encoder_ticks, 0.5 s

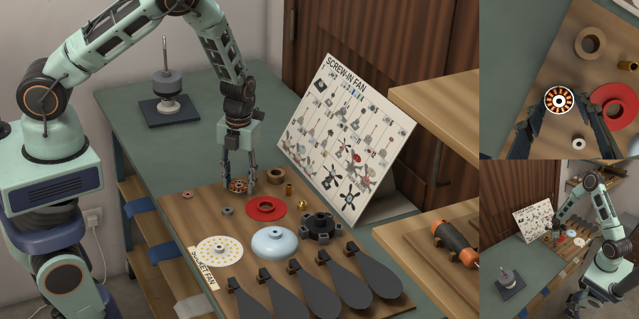R joints 29 48 24 113 -41 28 -11, 466 -66 33, 0 0 -100, 59 -80 0, 55. Torso joints 436. Base. Camera -299 -1432 1122, 41 73 -54, 87 -49 -1
2374,2590,2326,3337,1580,2367,1928,55,436,0,0,2048

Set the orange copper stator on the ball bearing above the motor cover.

2386,2565,2344,3345,1596,2386,1917,45,436,0,0,2048
